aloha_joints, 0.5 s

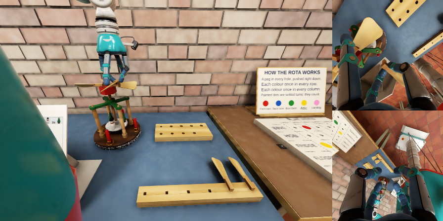R joints 81 107 -51 129 -46 79 77, 299 -299 1256, 11 40 -91, -87 48 11, 40, tips 0 -26 123, 27 0 123, 0 27 123, -27 0 123. L joints 45 115 -54 127 -73 71 -14, 288 460 1083, -2 -4 -100, 76 -65 1, 8, tips 0 10 124, 89 0 114, 0 -12 123, -85 0 116. Torso joints 543. Base. Head 46 28. Camera 139 66 1165, 61 64 -47, 72 -70 0
[0.784, 2.000, -0.936, 2.217, -1.271, 1.247, -0.237, 0.06, 0.000, 0.010, 0.124, 0.089, 0.000, 0.114, 0.000, -0.012, 0.123, -0.085, 0.000, 0.116, 1.409, 1.875, -0.885, 2.254, -0.798, 1.375, 1.340, 0.31, 0.000, -0.026, 0.123, 0.027, 0.000, 0.123, 0.000, 0.027, 0.123, -0.027, 0.000, 0.123, 0.543, 0.000, 0.000, 0.000, 0.802, 0.487]

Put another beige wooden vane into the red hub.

[0.776, 2.113, -1.104, 2.044, -1.202, 1.156, -0.113, 0.00, 0.000, 0.004, 0.121, 0.089, 0.000, 0.115, 0.000, -0.004, 0.120, -0.085, 0.000, 0.116, 1.408, 1.876, -0.885, 2.253, -0.798, 1.375, 1.339, 0.32, 0.000, -0.026, 0.123, 0.027, 0.000, 0.123, 0.000, 0.027, 0.123, -0.027, 0.000, 0.123, 0.543, 0.000, 0.000, 0.000, 0.801, 0.487]
